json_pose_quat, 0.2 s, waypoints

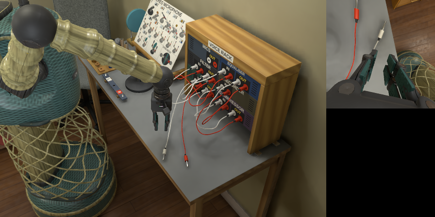R 655 -241 912, -4 -2 -100, -99 -11 4, 27. Camera 834 -1209 1827, -13 75 -65, 99 15 -3
{"arm": {"position": [0.655, -0.241, 0.912], "rotation": [0.019, 0.745, -0.667, -0.009], "gripper": 0.027}}

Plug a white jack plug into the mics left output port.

{"arm": {"position": [0.676, -0.271, 0.882], "rotation": [0.006, 0.723, -0.690, 0.005]}}
